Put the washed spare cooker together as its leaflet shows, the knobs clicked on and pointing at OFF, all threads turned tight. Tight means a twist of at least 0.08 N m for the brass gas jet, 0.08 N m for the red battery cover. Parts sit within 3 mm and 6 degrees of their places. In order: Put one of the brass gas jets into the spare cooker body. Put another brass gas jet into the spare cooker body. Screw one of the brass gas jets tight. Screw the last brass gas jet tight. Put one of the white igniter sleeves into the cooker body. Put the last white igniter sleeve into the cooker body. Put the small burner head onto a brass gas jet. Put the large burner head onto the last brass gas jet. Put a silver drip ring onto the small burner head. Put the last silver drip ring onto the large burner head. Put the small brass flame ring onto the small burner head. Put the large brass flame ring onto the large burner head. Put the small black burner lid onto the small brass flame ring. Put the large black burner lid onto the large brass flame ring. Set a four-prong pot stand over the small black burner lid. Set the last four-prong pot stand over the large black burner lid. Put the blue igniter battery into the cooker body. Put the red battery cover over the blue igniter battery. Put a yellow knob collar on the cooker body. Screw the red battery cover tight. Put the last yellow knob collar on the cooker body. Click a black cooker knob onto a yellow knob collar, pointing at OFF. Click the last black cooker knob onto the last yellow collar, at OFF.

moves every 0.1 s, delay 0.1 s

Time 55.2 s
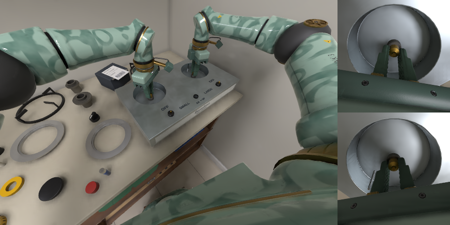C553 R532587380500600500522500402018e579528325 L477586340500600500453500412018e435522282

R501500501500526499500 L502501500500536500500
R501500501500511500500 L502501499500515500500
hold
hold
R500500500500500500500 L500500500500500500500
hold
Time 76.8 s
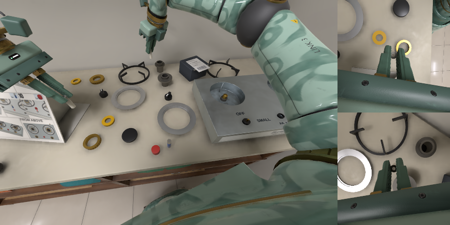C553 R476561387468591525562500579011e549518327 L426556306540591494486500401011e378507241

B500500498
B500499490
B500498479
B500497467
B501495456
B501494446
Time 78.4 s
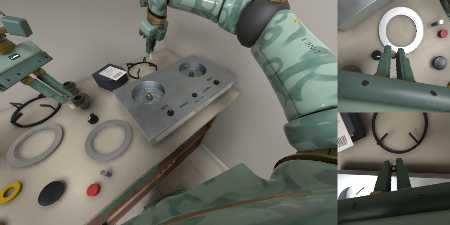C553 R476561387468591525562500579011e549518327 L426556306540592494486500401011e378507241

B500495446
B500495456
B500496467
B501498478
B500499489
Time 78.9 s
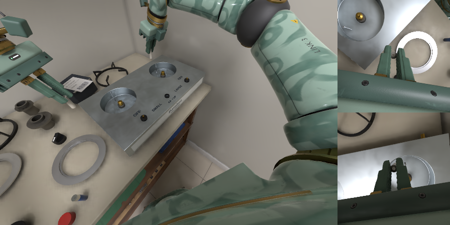C553 R476561387468591525562500579011e549518327 L426556306540592495486500401011e378507241

hold
hold
hold
hold
R502507500 L503504511
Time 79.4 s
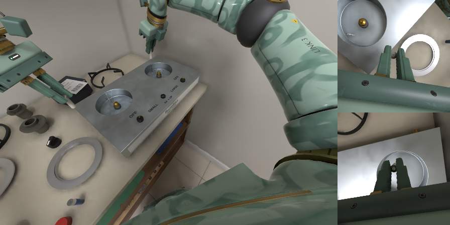C553 R476561387468591525562500579011e549518327 L426556306540591495486500401011e378507241

R503513500 L506508524
R504516502 L508512537
R503512502 L509514544
R501506500 L510515546501500500500
L510515543
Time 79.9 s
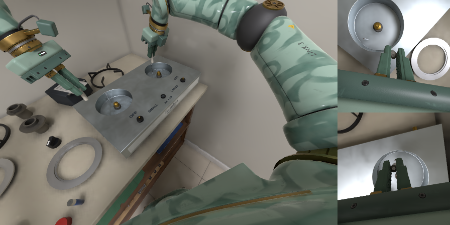C553 R477567387468591525562500579011e551521327 L429561319540591493486499401011e386510254

L508511533501500500500
R501499499 L505507522
L502503511
hold
hold
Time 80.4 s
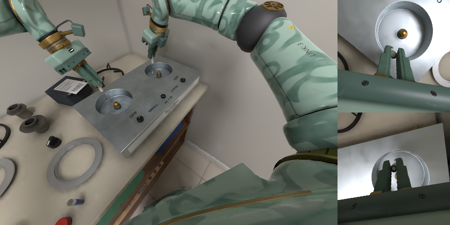C553 R478567387468591525562500579011e551522327 L433566335540591494486500401011e398515267

hold
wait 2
R501499500 L501499500
L502499500
hold
hold
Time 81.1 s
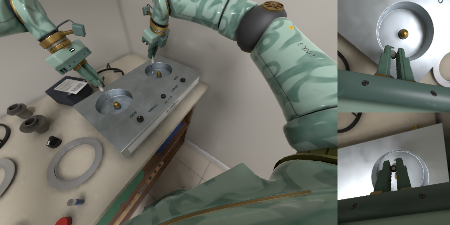C553 R478567387468591525562500579011e551522327 L433566335540591494486500401011e398515267

L500499499
R500500499
R499501500 L501501499
R497502501 L503503498
R496502502 L504504498
R496502502 L503504498
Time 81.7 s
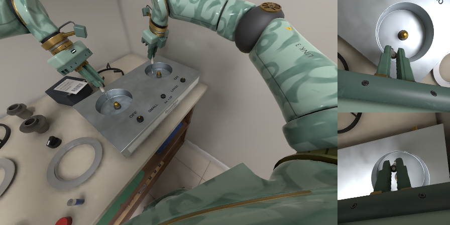C553 R477568388468592525562500579011e550522327 L434567335540591494486500401011e398515267

R496502502 L503504498
R497503502 L503504498
R499504501 L501505499
R500505500 L500505500
R500505499 L500505500
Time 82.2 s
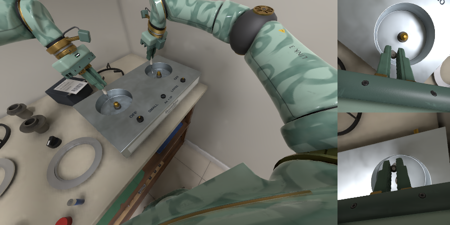C553 R476570389468592525562500579011e547523327 L435570334540591494486500401011e398516267

R500505500 L500507500
R501505500 L499506500
R501505499 L499505500
R500505499 L500505500
R500505500 L500506500
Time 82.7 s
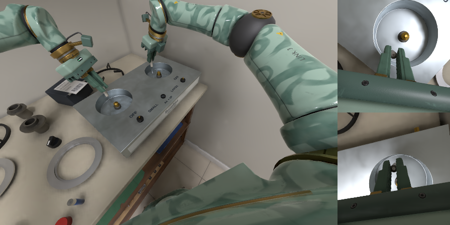C553 R476573389468591525562500579011e548525328 L435573334541591494486500401011e397518267

R500505500 L500505500
R500506500 L500505500
R500506499 L500506500
R500505499 L499506500
R500505500 L499506500
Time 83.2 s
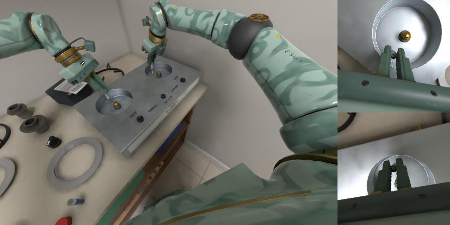C553 R475577389468591525562500579011e548527328 L435576334540591494486500401011e397520267

R500505500 L500505501
R500505500 L500506501
R500505500 L500506501
R501506500 L499506501
R500506500 L499506501
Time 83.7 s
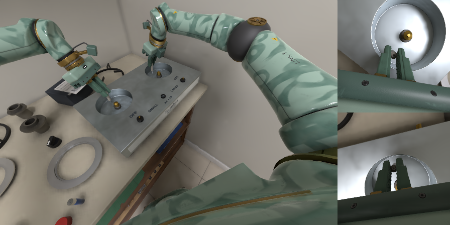C553 R475579389468591525562500579011e548528328 L435579334540591494486500401011e397521268

R500506500 L500506501
R500505500 L500506501
R500505500 L500506501
R500504500 L499505501
hold
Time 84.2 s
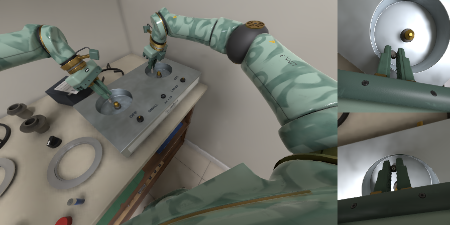C553 R475583389468591525562500579011e548530328 L435582334540591494486500401011e396523268

hold
hold
hold
hold
hold
R500500501
hold
hold
L500500500500500500500
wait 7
R500500500500500500510 L500500500500500500510
R500500500500500500509 L500500500500500500509
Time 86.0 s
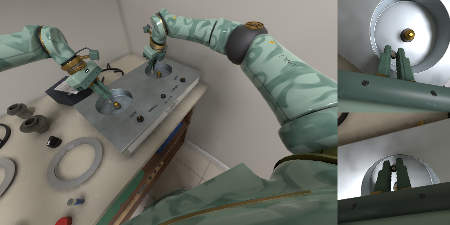C553 R475583389468592525562500579011e548530328 L435582334541591494486500401011e396523268

hold
hold
hold
R500492500 L500491500
R501482500 L500481500
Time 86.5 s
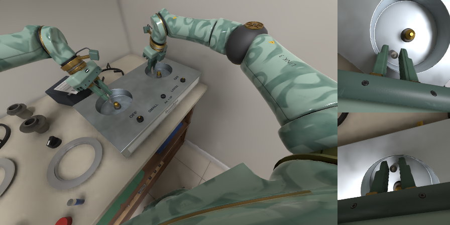C553 R475583389468592525562500579020e548530328 L435582334541591494486500401020e396523268

R501472493501504500500 L491477499501492501500
R500468484501510500500 L478481498500482501540
R499469476500514500500 L463486497500470500540
R498474471500515499500 L453491496500460500540
R499480472500513499500 L448494496500454500517
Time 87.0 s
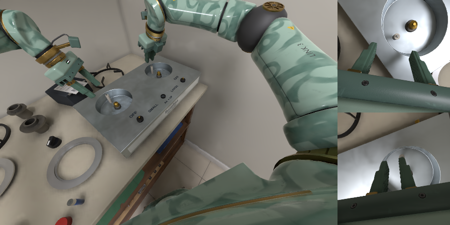C553 R475568382472591530573500569020e552522327 L423573334540591507519500402073e390519261

R499485476500509500500 L447497496500451500500
R500492485499505500500 L448499497500449501500
R500497494 L450499496500449501500
L450500495500449500500
R500499499500500500500 L450501495500448500500e493491481
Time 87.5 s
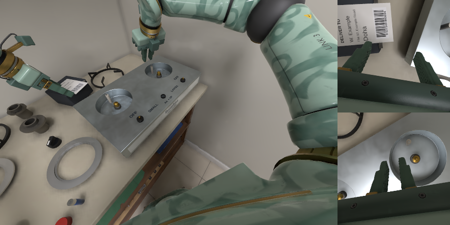C553 R474563374476591533580500560020e554516326 L395572332518591536589500455078e375517242

L449501494500448501500
L449501493500448501500
L447502491500448501500
L445502490499449501500
L445502489499451501500
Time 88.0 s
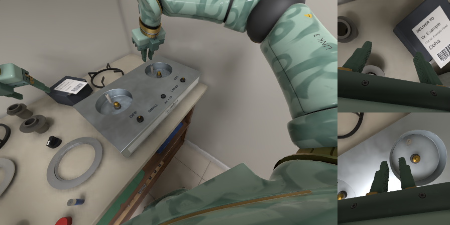C553 R474563374476591533580500559020e554516326 L368573328482591537589499546078e373514236

L445503489500454501500
L453503490500463501500
L464502492499474501500
L480500495499486501500
L493500498
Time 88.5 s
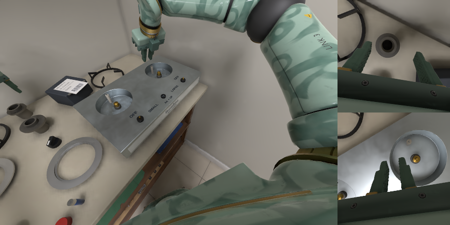C553 R474563374476591533580500559020e554516326 L343575323463591517542500591078e377515243

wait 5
R500499499
hold
hold
L497509498
L494519497500499500500
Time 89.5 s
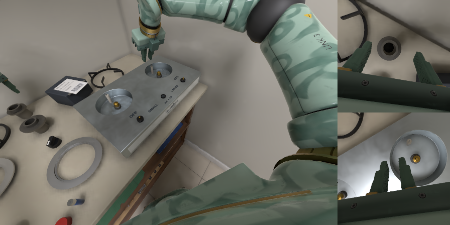C553 R474563374476591533580500560020e554516326 L343575323462591516540501592078e377515244

L494526497
L498527498
L500522499
L501515499
L501507500
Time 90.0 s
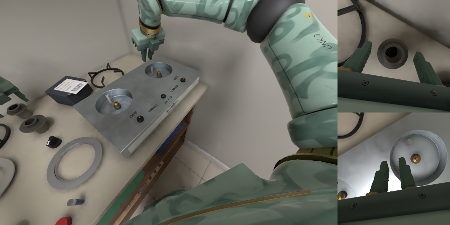C553 R474563374476591533580500560020e554516326 L341587322462591515539501592078e376522245

hold
hold
L500499499500500499466
L500499499
hold
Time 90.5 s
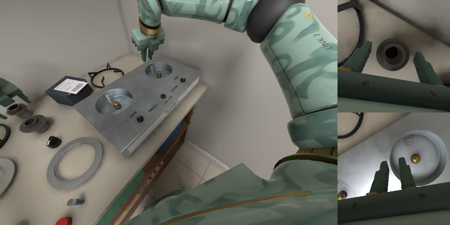C553 R474563374476591533580500560020e554516326 L341589323463591516539500592076e376523245

hold
hold
hold
R488503494500500500540 L502485500500502501500
R474507488500500500540 L506471499500505501500
R461510483500500500540 L518463498500510500500
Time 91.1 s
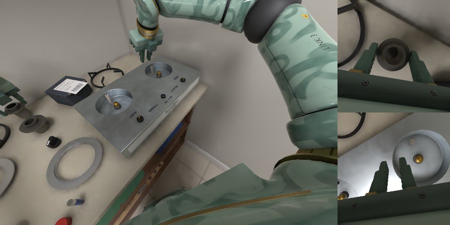C553 R471564372476591533580500560037e552516326 L341585323462591516542501591057e376522244

R455511481500500500540 L531464498500515499500e497475483
R460510483500500500535 L539469498500518499500
R471507487 L542476498500519500500
R485503492 L544482498500519500500
R495500497 L544486498500519499500
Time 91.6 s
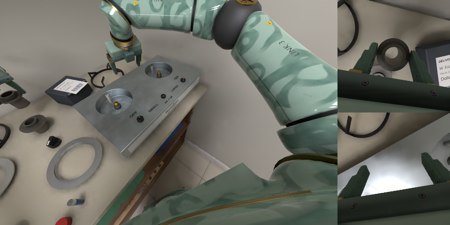C553 R452569364476592532580500560096e535519324 L359569322469591527566500575057e374511236

L545488498499519499500
L547490498499519500500
L550491498500519500500
L551492497500518499500
L544494497500514499500
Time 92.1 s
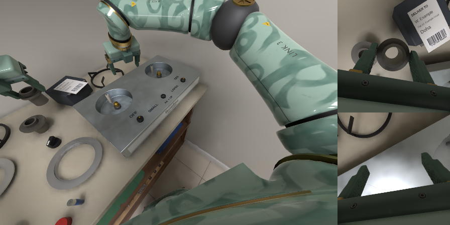C553 R451569364476592532580500560096e533519324 L384564321480591536588501548057e374507232

L534496498500510499500
L519498499e503496503
L507500499500502500500e502496501
L501500499
hold
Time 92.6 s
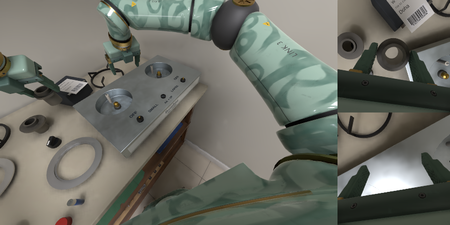C553 R451569364476591532580500560096e533519324 L396563321485591538593500537057e376505234

B500500501
B500501507
B499503520
B499505535
B498507548
B497508559
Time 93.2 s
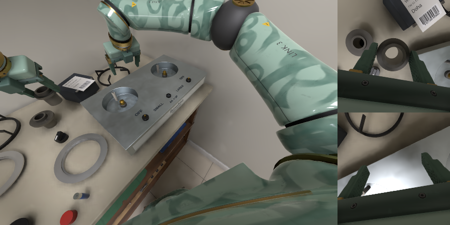C553 R451569364476591532580500560096e531519324 L395563321485591538593501537057e375505231

B497509567
B497510572
B497510574
B497510573
R501499499 B497509568
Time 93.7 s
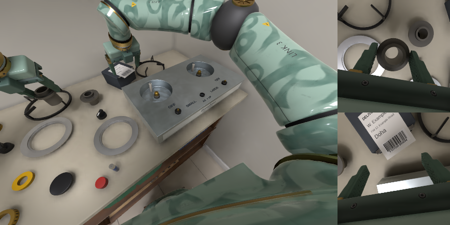C553 R451569364476592532580500560096e529519324 L395563321485591538593500537057e375505229

B498508560
B498507550
B498505537
B499503523
hold
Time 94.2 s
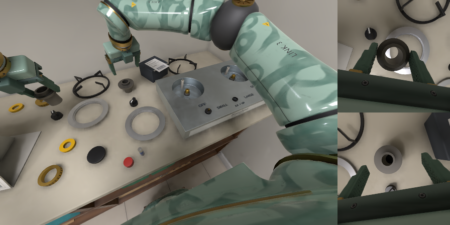C553 R451569364476592532580500560096e532519324 L395563321485591538593500537057e375505232

hold
hold
hold
hold
hold
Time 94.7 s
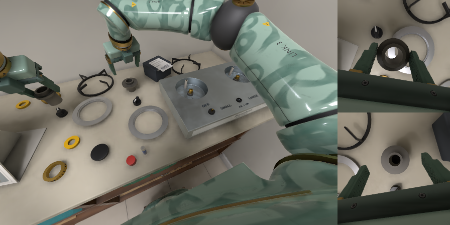C553 R451569364476591532580500560096e533519324 L395563321485591538593500537057e376505234

R498513502
R496527503
R496537503
R498539502
R499532500
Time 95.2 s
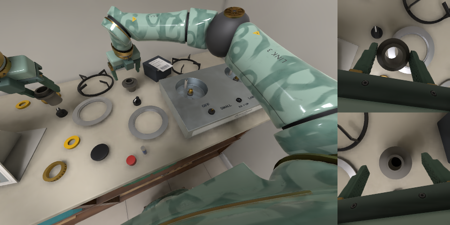C553 R450579365476592532580500560096e532525324 L395563321485591538593500537057e376505234

R500520499
R500509500
hold
hold
R501499499500500500466
